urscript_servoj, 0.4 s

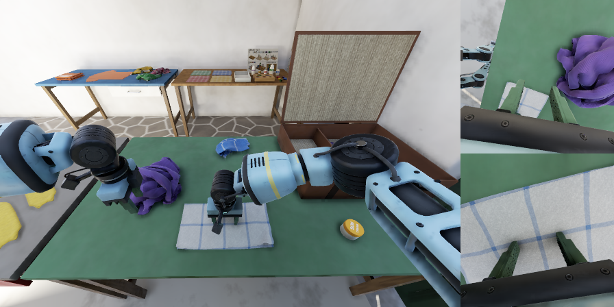R joints 108 5 -116 90 -92 64 -96, 428 18 817, -1 1 -100, -2 100 1, 65. L joints 122 60 -106 120 92 -82 -20, 417 279 971, -1 0 -100, 98 19 -1, 44. Torso joints 454. Base. Head 0 41. Camera 169 0 1377, 75 0 -66, 0 -100 0
servoj([1.8790, 0.0939, -2.0183, 1.5652, -1.6133, 1.1127, -1.6693]) # right
rq_move(104) # right
servoj([2.1282, 1.0458, -1.8455, 2.0993, 1.6062, -1.4354, -0.3466]) # left
rq_move(152) # left
set_torso([0.454])
set_base([0.000, 0.000, 0.0000])
set_head([-0.0011, 0.7223])

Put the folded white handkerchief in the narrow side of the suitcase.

servoj([1.8696, 0.0878, -2.0243, 1.5545, -1.6207, 1.1091, -1.6688]) # right
rq_move(105) # right
servoj([2.1277, 1.0453, -1.8458, 2.0975, 1.6067, -1.4355, -0.3479]) # left
set_head([-0.0011, 0.7237])
